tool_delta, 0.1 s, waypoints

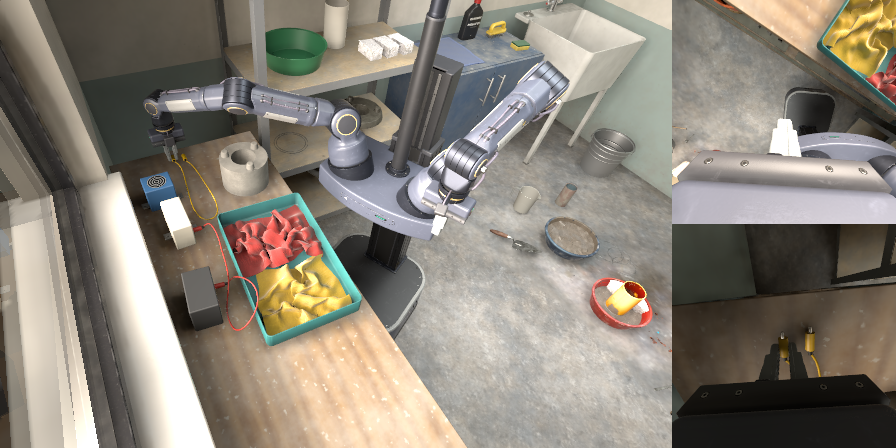R -516 1014 1189, 0 100 0, 87 0 49, 12. L 315 754 674, 0 100 0, -82 0 57, 0. Base. Camera 1042, 6 75 66, 100 -8 0

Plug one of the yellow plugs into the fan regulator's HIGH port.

R455498470500501480488 L501499500500501501500 B500500500
